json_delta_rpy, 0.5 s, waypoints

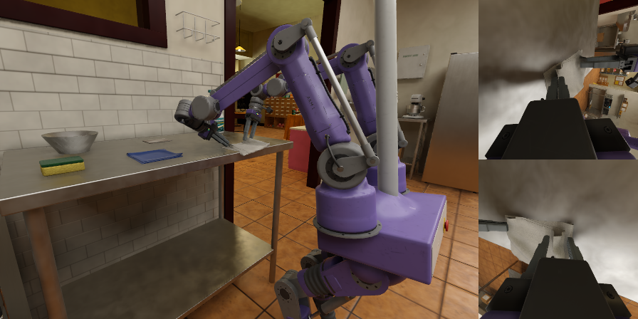R 461 -16 925, -3 34 -94, 7 -94 -35, 36. L 455 131 924, 0 -82 -57, 1 -57 82, 2. Camera -283 774 1102, 69 -68 -25, -70 -71 2

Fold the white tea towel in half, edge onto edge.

{"right": {"position": {"x": 0.0, "y": -0.1, "z": 0.0}}, "left": {"position": {"x": -11.1, "y": 5.5, "z": -0.1}, "rotation": {"roll": 0.0, "pitch": -0.1, "yaw": 0.0}, "grip": 0.07}}
